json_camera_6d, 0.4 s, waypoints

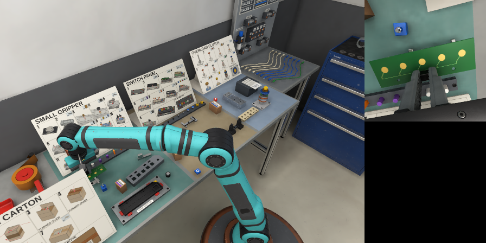R -426 225 1071, -1 74 67, -75 44 -50, 13. Base. Camera 975, 0 -74 -67
{"arm": {"position": [-0.426, 0.225, 1.071], "rotation": [0.662, 0.510, -0.549, -0.749, 0.438, -0.497], "gripper": 0.013}, "base": [0.000, 0.000, 0.000]}

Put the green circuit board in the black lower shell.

{"arm": {"position": [-0.326, 0.187, 1.047], "rotation": [0.707, 0.486, -0.515, -0.707, 0.467, -0.530], "gripper": 0.000}, "base": [0.000, 0.000, 0.000]}
